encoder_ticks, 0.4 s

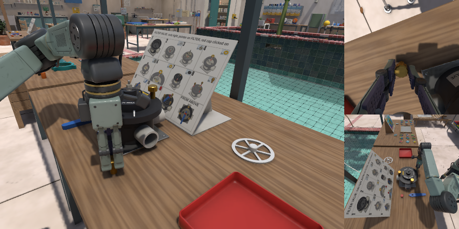R joints -49 103 65 132 63 98 -68, 519 -111 45, 0 0 -100, 34 94 -1, 25. Torso joints 567. Camera 395 -466 331, 56 69 -45, 79 -62 3
1486,3222,2789,3554,2765,3167,1271,25,567

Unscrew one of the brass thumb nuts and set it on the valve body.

1487,3222,2789,3553,2765,3167,1273,37,567
